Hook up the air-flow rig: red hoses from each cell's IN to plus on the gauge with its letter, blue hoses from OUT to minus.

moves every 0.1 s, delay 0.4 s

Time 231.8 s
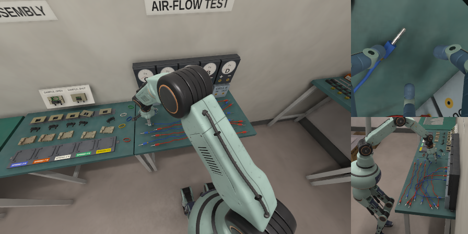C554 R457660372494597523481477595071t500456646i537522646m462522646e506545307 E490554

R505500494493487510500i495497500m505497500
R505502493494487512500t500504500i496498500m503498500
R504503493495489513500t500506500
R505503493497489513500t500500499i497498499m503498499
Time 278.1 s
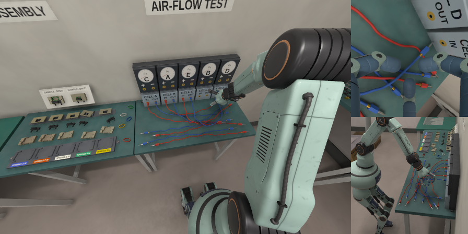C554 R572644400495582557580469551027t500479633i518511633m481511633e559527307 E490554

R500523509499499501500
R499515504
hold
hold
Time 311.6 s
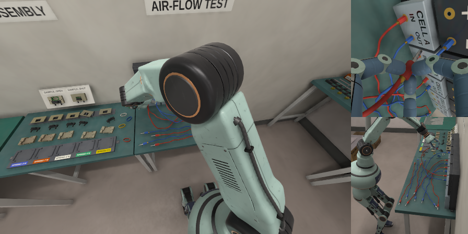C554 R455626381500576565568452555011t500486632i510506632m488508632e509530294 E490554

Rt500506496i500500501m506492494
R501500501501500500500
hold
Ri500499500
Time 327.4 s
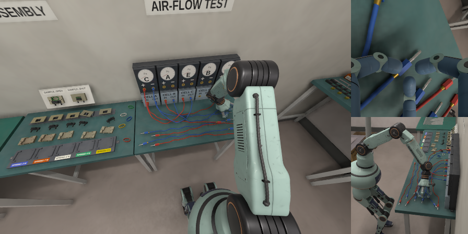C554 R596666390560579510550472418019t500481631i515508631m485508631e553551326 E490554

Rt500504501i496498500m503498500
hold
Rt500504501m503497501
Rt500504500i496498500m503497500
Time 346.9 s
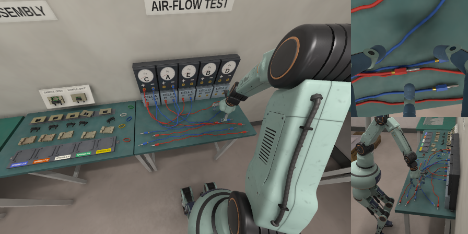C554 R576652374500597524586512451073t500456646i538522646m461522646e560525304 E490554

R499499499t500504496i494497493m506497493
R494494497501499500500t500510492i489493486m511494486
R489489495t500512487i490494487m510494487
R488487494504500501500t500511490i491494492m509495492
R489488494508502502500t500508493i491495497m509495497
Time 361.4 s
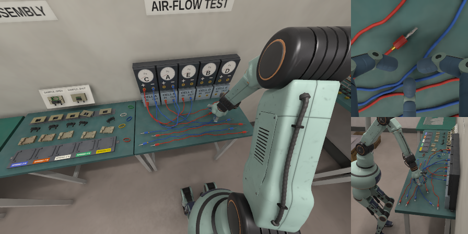C554 R567657378506591541577522440026t500475631i516509631m484509631e556526306 E490554

R492503511496499482500i502501501
R491503512493500483500m499500501
R491503513492502485500
R491503513492503487500
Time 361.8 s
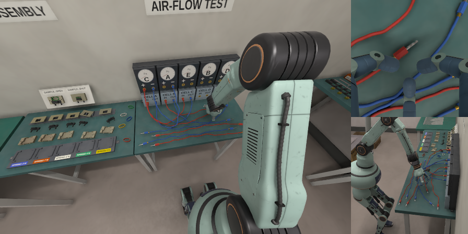C554 R565657383527585546583504444026t500477632i517510632m483510632e549529309 E490554

R492503512493503491500
R494501508495502496500
R498500503
hold
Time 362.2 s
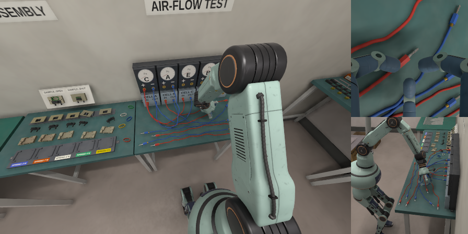C554 R562658388547580537580479444027t500478632i518511632m481511633e541536315 E490554

hold
R505504498m501500500
R510508495501499499500t500503499i497498498m504498498
R512512494t500501500i500500501m501500500
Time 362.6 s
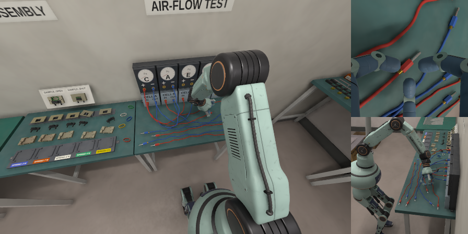C554 R560659391553579531577471444027t500478632i518511632m481511633e537541318 E490554

R511514495501499500500t500502499i497498499m503498498
R507515497t500499501i501500501m499500501
R503514499t500501500i498499499m502499499
R501513500499499500500t500503499i496498498m504498498
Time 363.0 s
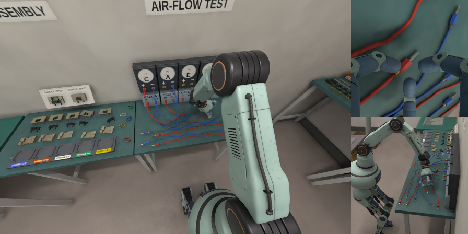C554 R563661389553578532578471444024t500479632i517510632m483510632e538542319 E490554

R500510500t500501501i500500501m500500501
hold
Rt500503502i497498502m502499502
R501504499t500504501m503498501
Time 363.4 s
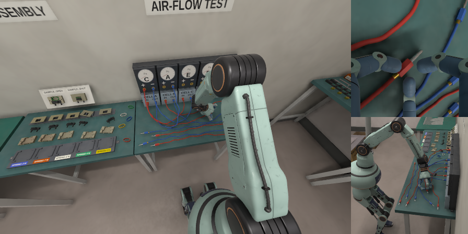C554 R565667388552579533578471444022t500480632i517509632m484509632e539545321 E490554

hold
Rt500505500i495497499m504497500
Rt500500499i495497500m499499500
Ri495497500
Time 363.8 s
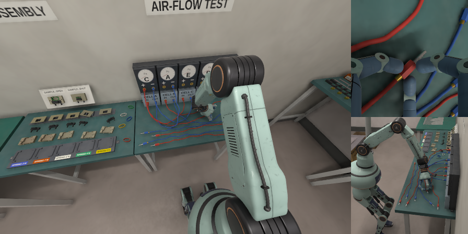C554 R565669389552579533579472445018t500483633i515508633m486509632e539546322 E490554

Rt500502498i498499498m502497498
Rt500505498i496499497m505496497
Ri496499497
hold
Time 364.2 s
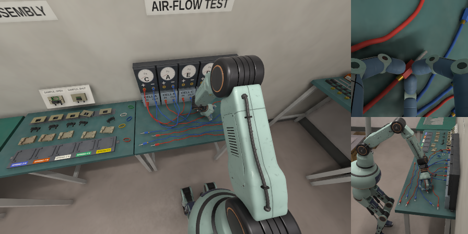C554 R565669389552579533579472445012t500485633i511506633m488508633e539546322 E490554

hold
Ri499499500
hold
R501500499
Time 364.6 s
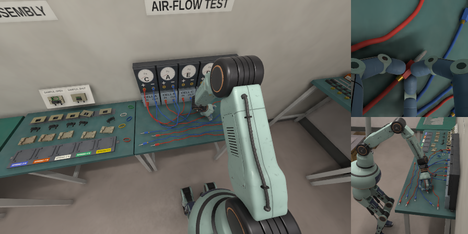C554 R565669389552579533578471445010t500485633i509505631m488508633e539546322 E490554

R501497499
R501492500m505494496
R500488500t500503498i501500501m503495496
R500491500
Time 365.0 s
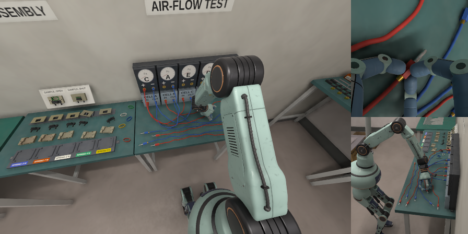C554 R565669389552579533578471445009t500486633i508505630m489509633e539546322 E490554

hold
hold
hold
R495492497500499500500t500505497i498499500m506493495
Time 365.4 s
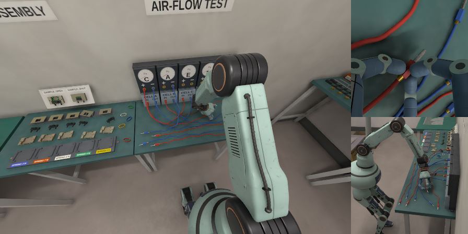C554 R565665388552579533578471445009t500486633i508505631m489508633e540544321 E490554

R490483493500498501500i497498499m508492494
R487479483499495501500t500506496m508492493
R486481472497492501500
R486486461495490501500
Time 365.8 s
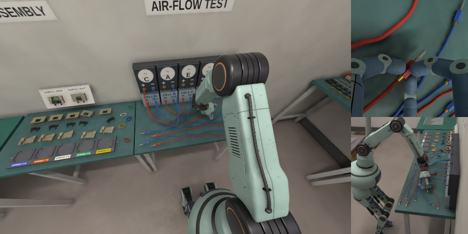C554 R565665388552579533578471445010t500486633i509505631m488508633e540543320 E490554

R487492453493489500500
R488497450491489500500t500507495i496498498m509491491
R487499450491487501500t500508494i495498497m510490490
R482498453491485502500
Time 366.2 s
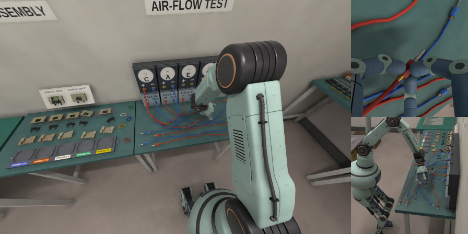C554 R559657379548580536584471454009t500486633i508504631m488508633e539534313 E490554

R477496457492484503500i496498498
R472494465494484504500
R469493473496484504500i498499500
R466492480498483504500
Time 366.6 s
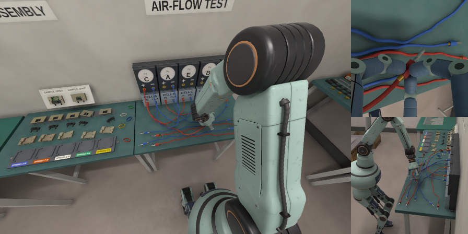C554 R553655358541585535591467474008t500486633i507504631m488508633e538525302 E490554

R464491485499483505500
R462489488499482506500i499499501m510490489
R462487492500483506500
R462485495502483506500i500500502
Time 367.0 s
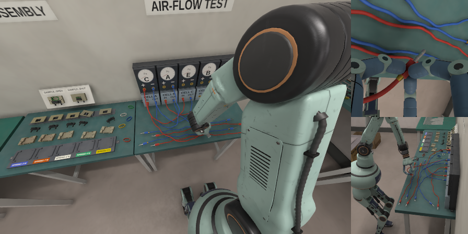C554 R540652344528589537596470499008t500486633i506504630m488508633e537517292 E490554

R461481498503483506500
R462476502504484507500
R463472507505485508500
R466471517506487507500m511489489
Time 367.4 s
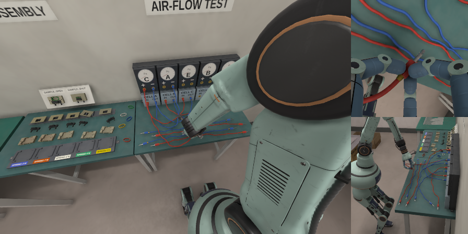C554 R523647339511590543595478524008t500486633i506504630m488508633e537513283 E490554

R469473527507489506500
R472478537506491505500i501500502m509490490
R476485543505493504500t500507495m508491491
R479490547505495503500m509490491
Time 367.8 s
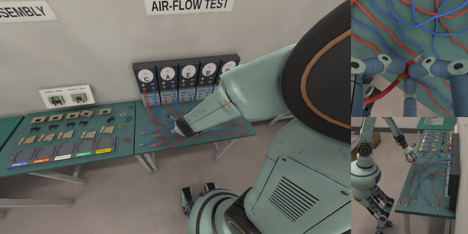C554 R507636341491587549589484544008t500486633i506504630m488508633e539509274 E490554

R482493548505496502500t500509494m510489489
R484495549505497502500i500500501m511489488
R485497551505498502500m510489489
R485499550505500502500
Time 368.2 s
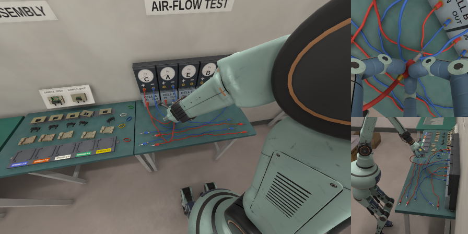C554 R495628357480581554583485553008t500486633i507504630m488508633e539510276 E490554

R486501548505501502500
R488503543504502502500
R491504539504502502500
R494504530
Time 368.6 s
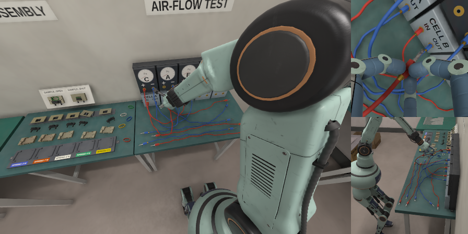C554 R488627379476577559582483555008t500486633i507504630m488508633e534515287 E490554

R496504522502501501500
R497501512t500508494m509490490
Rt500506496i501501502m508491492
hold
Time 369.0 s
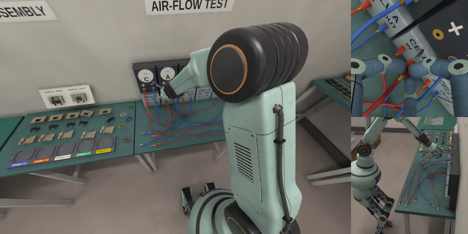C554 R484628396475573564583483553008t500486633i507504630m488508633e529523298 E490554

R500500500t500507495
Rm508491491
R500500504500502502500
R499500507500504504500
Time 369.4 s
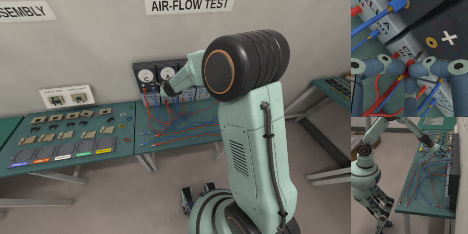C554 R483629401475572565584482552008t500486633i507504631m488508633e528527302 E490554

R499500509499504505500
R499500509499503504500
R499500508500502503500
R499500506
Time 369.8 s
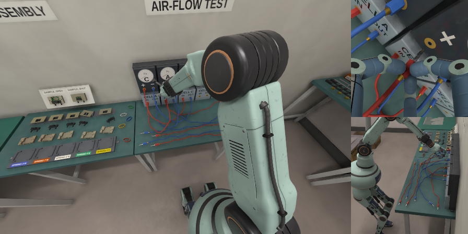C554 R483629402475572565585484550009t500486633i508505632m488508633e528527302 E490554

R499500505
R498499505501500499500
R498500504504501494500
R498500502508502489500
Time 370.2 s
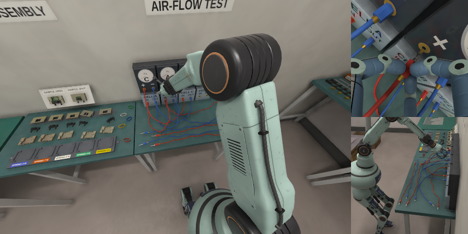C554 R482629405474571565588489547009t500486633i508505632m489508633e528529304 E490554

R498500501511503487500
R498500502513502488500
R499500502515501490500t500506496m507491493
R499499502516500491500t500504497i496498496m505494495
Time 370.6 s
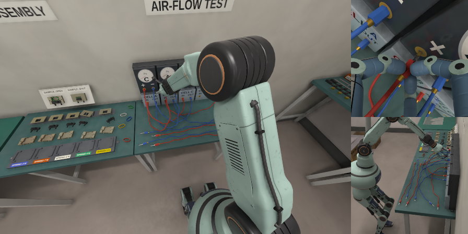C554 R482629407478569569587482546009t500486633i508505632m489508633e526530305 E490554

R498499502517498493500t500505497i496497496m506493495
R499500503516497496500i497498497
R499501503510498498500t500506497m508493494
R499500504t500507496m508492493
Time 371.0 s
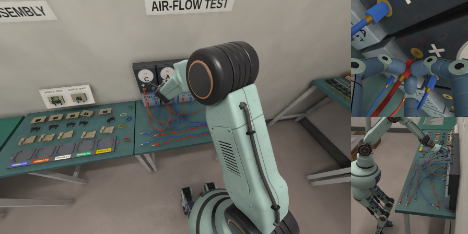C554 R482629408491557581583459538009t500485633i508505632m489508633e521532305 E490554

R499500506i498499498m509491492
R499500507t500508495i497498498m510491492
R500500508t500509495i497498497m511491491
R500500508i498498499
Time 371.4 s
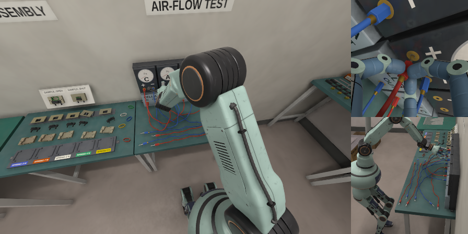C554 R481629409492543590580448532007t500485633i505503629m488508633e518535307 E490554

hold
hold
hold
hold
